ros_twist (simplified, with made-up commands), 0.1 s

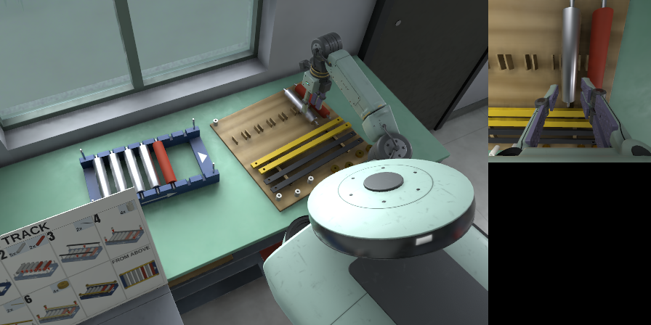R 636 -408 71, 0 0 -100, -5 -100 0, 39. Base. Camera 34 403 1083, 44 -39 -81, -60 -79 5

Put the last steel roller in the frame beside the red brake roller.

twist: {linear: {x: -0.003, y: 0.001, z: -0.065}, angular: {x: 0.00, y: 0.00, z: -0.02}}
gripper: {position: 0.039}
cmd_vel: {linear: {x: 0.000, y: 0.000}, angular: {z: 0.00}}
